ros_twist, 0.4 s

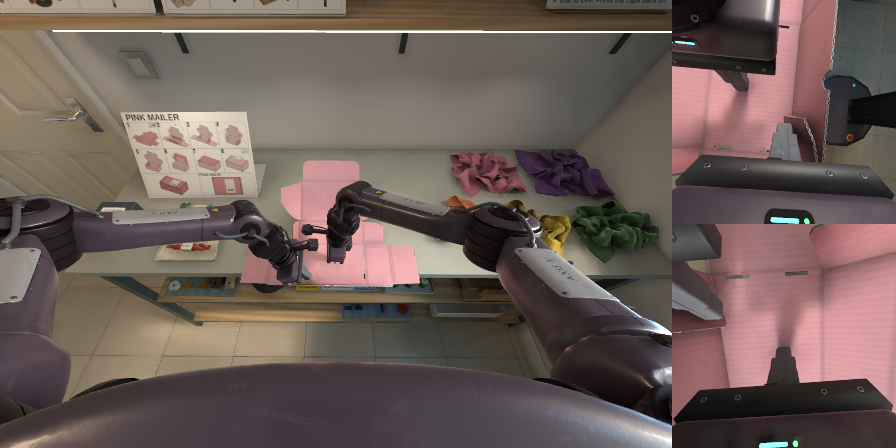R 490 17 866, 4 17 -98, 100 2 4, 0. L 417 85 892, 1 -35 -94, -100 -1 0, 0. Base. Head 0 54. Camera 125 0 1562, 58 0 -81, 0 -100 0

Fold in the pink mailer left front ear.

right_twist: {linear: {x: 0.000, y: 0.000, z: 0.000}, angular: {x: 0.00, y: 0.00, z: 0.00}}
right_gripper: {position: 0.000}
left_twist: {linear: {x: 0.040, y: 0.038, z: 0.029}, angular: {x: -0.06, y: -0.01, z: 0.18}}
left_gripper: {position: 0.000}
cmd_vel: {linear: {x: 0.000, y: 0.000}, angular: {z: 0.000}}
head: {pan: 0.00, tilt: 0.00}
